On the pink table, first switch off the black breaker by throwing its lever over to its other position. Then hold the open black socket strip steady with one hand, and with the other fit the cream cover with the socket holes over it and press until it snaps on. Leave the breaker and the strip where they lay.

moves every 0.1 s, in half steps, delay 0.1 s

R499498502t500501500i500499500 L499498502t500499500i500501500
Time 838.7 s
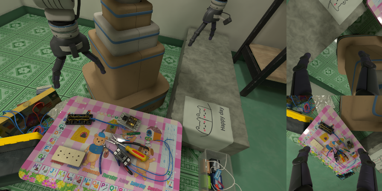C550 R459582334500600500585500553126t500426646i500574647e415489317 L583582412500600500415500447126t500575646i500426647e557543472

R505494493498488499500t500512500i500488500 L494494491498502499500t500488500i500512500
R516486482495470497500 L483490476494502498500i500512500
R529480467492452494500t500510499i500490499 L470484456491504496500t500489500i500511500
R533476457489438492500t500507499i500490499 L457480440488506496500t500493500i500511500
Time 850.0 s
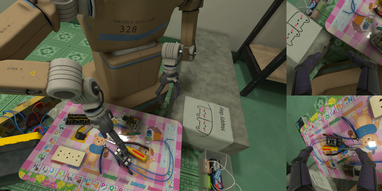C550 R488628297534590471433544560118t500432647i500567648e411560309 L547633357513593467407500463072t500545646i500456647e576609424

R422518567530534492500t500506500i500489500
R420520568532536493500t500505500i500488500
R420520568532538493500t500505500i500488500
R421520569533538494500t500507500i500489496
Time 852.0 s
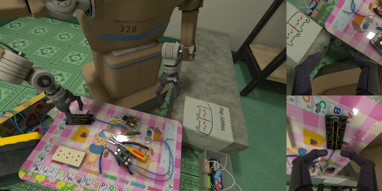C550 R446642333531595502494500600029t500476630i500522631e381539333 L547633357513593467407500463072t500545646i500456647e576609424

R500534503499502509500
R499530502
R499522502
R500516500
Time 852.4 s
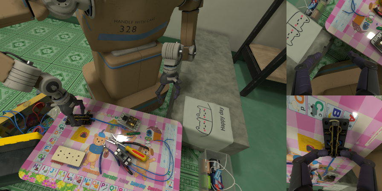C550 R446648333527596501495500600029t500477630i500522631e383546330 L547633357513593467407500463072t500545646i500456647e576609424

R502510501
hold
Ri500501501
Rt500503501i500496501
hold
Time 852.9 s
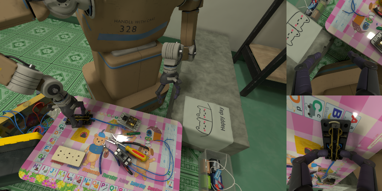C550 R446651333526596501495500600028t500477629i500522630e384548330 L547633357513593467407500463072t500545646i500456647e576609424

Rt500504501
Ri500496501
Rt500502501i500495500
Rt500503500i500495500
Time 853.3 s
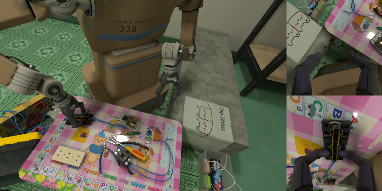C550 R445652332526596501495500600020t500481630i500518631e384548330 L547633357513593467407500463072t500545646i500456647e576609424

Rt500504500i500501500
Rt500500499i500498499
Rt500502497i500493496
Rt500504496i500489494
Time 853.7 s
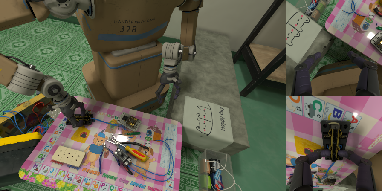C550 R446652332526596501495500600017t500483631i500517631e384548330 L547633357513593467407500463072t500545646i500456647e576609424

Rt500506497i500489495
Rt500507497
R499496502
R499494502
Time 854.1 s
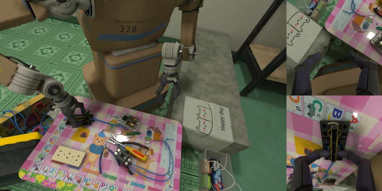C550 R446652333526596501495500600017t500482630i500515631e384548330 L547633357514593467407500463072t500545646i500456647e576609424

R499490502i500489494
R500486500
R500482500
R502476501
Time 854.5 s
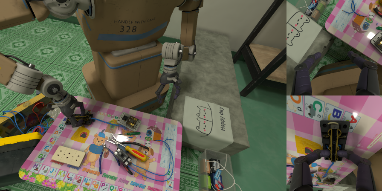C550 R445651333526596501495500600017t500482630i500515631e383547330 L547633357514593467407500463072t500545646i500456647e576609424

R500470503
R499466502
R499466502
R500476500
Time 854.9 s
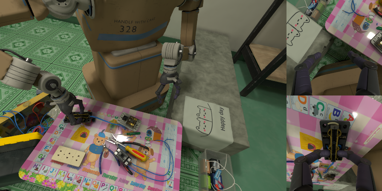C550 R445645333526596501495500600017t500482630i500515631e382543331 L547633357514593467407500463072t500545646i500456647e576609424

hold
hold
hold
hold
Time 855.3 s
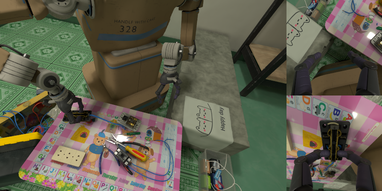C550 R445643332526596501495500600017t500482630i500515631e382542331 L547633357514593467407500463072t500545646i500456647e576609424

hold
hold
hold
hold
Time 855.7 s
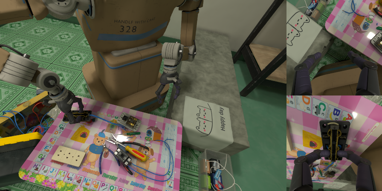C550 R445643333526596501495500600017t500482630i500515631e382542331 L547633357513593467407500463072t500545646i500456647e576609424

R500490503502498487500
R504482505503496475500e481464530
R508478506502490470500e483466530
R519478508501484471500
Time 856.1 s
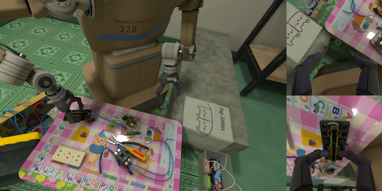C550 R446641333534594503493499600017t500482630i500515631e380538334 L547633357513593467407500463072t500545646i500456647e576609424

R526486516500474483500
R535496520501466496500
R539506521500462503500
R538516520497464508500
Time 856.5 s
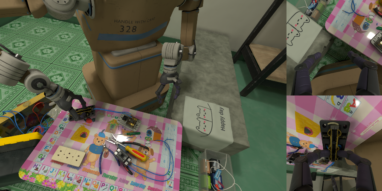C550 R451639336544589511476500597017t500482630i500515631e380538335 L547633357514593467407500463072t500545646i500456647e576609424

R526534516493476517500
R516548509490488525500
R509546504490498525500
R506534502492500519500t500505498i500492496
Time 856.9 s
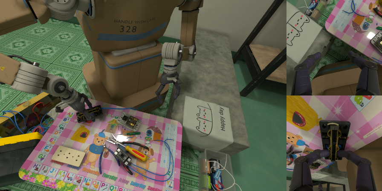C550 R457646339532593515459500591017t500482630i500515631e387552326 L547633357513593467407500463072t500545646i500456647e576609424

R502518501495500511500t500502499i500497499
Rt500499500i500501500
Rt500497500i500503500
Rt500494500i500506500
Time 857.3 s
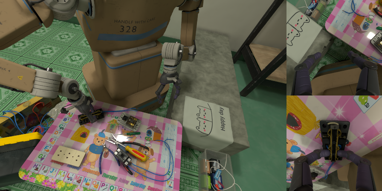C550 R457652339524596511459500591017t500482630i500515631e392559323 L547633357514593467407500463072t500545646i500456647e576609424

Ri500507500
Rt500498500
hold
hold
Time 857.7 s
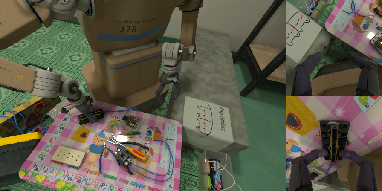C550 R457652339524596511459500591029t500476630i500522631e392559323 L547633357514593467407500463072t500545646i500456647e576609424

hold
R500492500
R498470496501500498500
R496448492502500494500
R494442481504500488500
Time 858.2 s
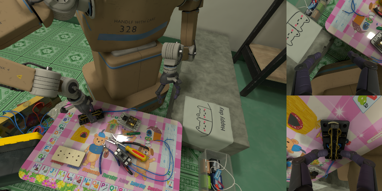C550 R457649339524596511459500591029t500477631i500523631e391558323 L547633357514593467407500463072t500545646i500456647e576609424

R493448473507500483500
R493466478
hold
R501496498501500498500
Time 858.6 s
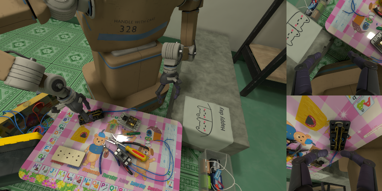C550 R456640335532593515459500591029t500477631i500523631e385547327 L547633357514593467407500463072t500545646i500456647e576609424

hold
hold
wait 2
R499498502
R499500502
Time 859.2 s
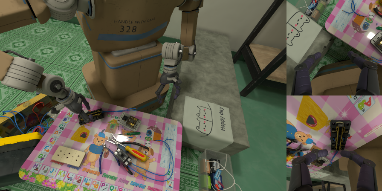C550 R456639334533593515459500591029t500477631i500523631e385547327 L547633357513593467407500463072t500545646i500456647e576609424

hold
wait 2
Rt500498502i500502502
Rt500488510i500513510
Rt500472516i500531516
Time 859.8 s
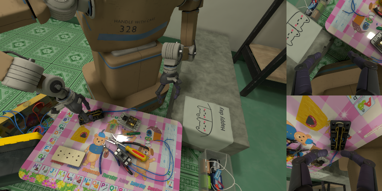C550 R456640334533593515459500591032t500475632i500524632e385547327 L547633357513593467407500463072t500545646i500456647e576609424

Rt500461514i500539514
Rt500465506i500534506
Rt500476499i500523499
hold
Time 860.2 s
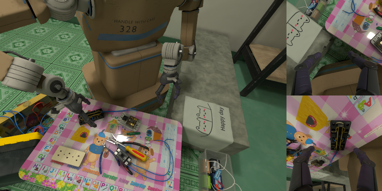C550 R456640334533593515459500591116t500433648i500566648e385547327 L547633357514593467407500463072t500545646i500456647e576609424

hold
Ri500502500
Le491504506
Le479508512
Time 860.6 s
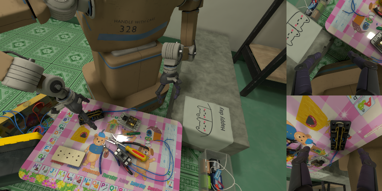C550 R456640334533593515459500591126t500425646i500574646e385547327 L547633357514593467407500463072t500545646i500456647e576609424

Le468510517
Rt500501500i500499500 Le464510516
R496496485499508502500t500513500i500488500 L492498497496504502500
R486496461500518503500 L480500490490514503500e483506513
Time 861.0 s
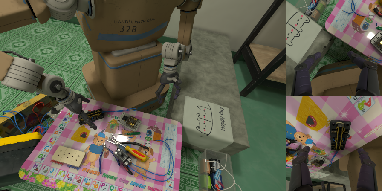C550 R456640334533593515459500591126t500426646i500573647e385547327 L547633357513593467407500463072t500545646i500456647e570610427

R478494435499528504500t500511500i500489500 L467498484488522503500e488504513
R473492414498536503500t500507500i500490500 L460500481485528507500e488504513
R470492405498542503500t500505500i500489500 L455500477483532507500
R470492405499542502500t500505500i500489500 L450502477481536509500
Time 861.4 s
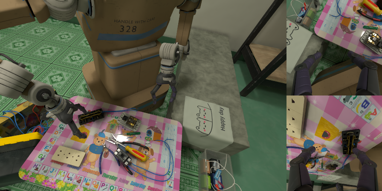C550 R451639319533594507480499598100t500441646i500557647e384544329 L539634353504590457402494479072t500545646i500456647e567611429

R470492405499542502500t500506500i500490500 L445502478480538508500
R468492404497544500500t500507500i500491500 L439502476477542508500
R473492417497538500500t500508500i500496500 L436504479476542510500
R477492429498532499500t500508500i500496500 L431506480475544511500
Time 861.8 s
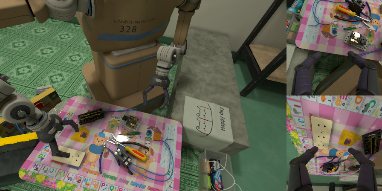C550 R445638299533594497511500599080t500449646i500545647e384543329 L527634347486583446401488509072t500545646i500456647e564612433

R487494456498520499500t500497500 L428508483476544510500e444500524
R494496481t500501500i500491499 L423510484476546510500e468498504
Rt500502500i500499500 L421512490475546511500e495498489
Rt500505500i500501500 L416514497476546513500e506498485
